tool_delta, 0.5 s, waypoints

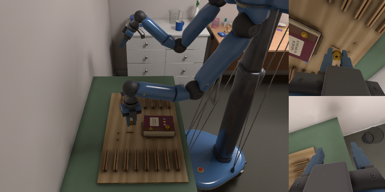R -148 678 1436, -54 84 6, 12 0 99, 70. L -67 841 844, -2 100 1, -95 -1 -30, 23. Base. Camera 973, 0 62 79, 100 0 0

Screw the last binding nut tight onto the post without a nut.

R500501500500500499500 L514417508499500386477 B500500500
